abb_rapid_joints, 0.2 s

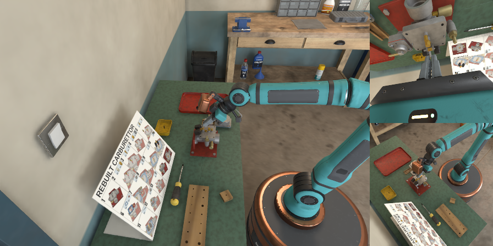R joints -6 -18 118 9 41 -15, 604 79 146, 60 17 -78, -27 96 0, 4. Camera 338 846 871, 33 -67 -66, -91 -41 -4
MoveAbsJ [-5.8,-17.6,118.5,9.2,41.4,-15.0], vmax, fine, tool0;
g_MoveTo 4.0;

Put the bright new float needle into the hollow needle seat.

MoveAbsJ [-5.8,-17.4,120.1,9.6,39.6,-15.4], vmax, fine, tool0;
g_MoveTo 5.4;
